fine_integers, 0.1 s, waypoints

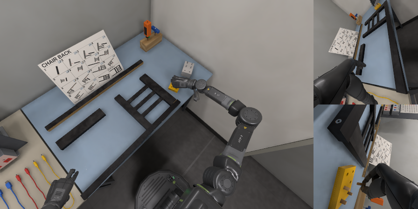R 568 -588 69, 73 -42 -54, 50 87 0, 0, tips 15 37 125, 17 55 126, 6 45 63, -10 41 57, -22 41 52. L 479 235 153, 21 15 -97, -58 82 0, 96, tips 15 12 123, 24 -105 124, 6 -106 125, -10 -40 66, -21 -39 59. Base. Camera 275 -34 930, 25 -35 -90, -71 -70 7
56806,-58786,6929,5526,20784,-2995,0,1473,3746,12451,1681,5485,12605,602,4494,6335,-1035,4147,5664,-2175,4117,5157,47878,23498,15301,-8767,27513,1125,9600,1460,1189,12308,2350,-10535,12444,636,-10618,12525,-1009,-3990,6608,-2129,-3875,5943,0,0,0

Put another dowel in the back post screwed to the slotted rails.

57394,-58354,8297,5592,20709,-3051,53,1595,4733,12172,1817,4468,12259,601,4494,6316,-1021,4337,5571,-2171,4216,5059,47889,23537,15283,-8768,27500,1091,9553,1468,1168,12347,2350,-10510,12490,622,-10595,12550,-1027,-4003,6616,-2257,-3880,6008,-70,62,1
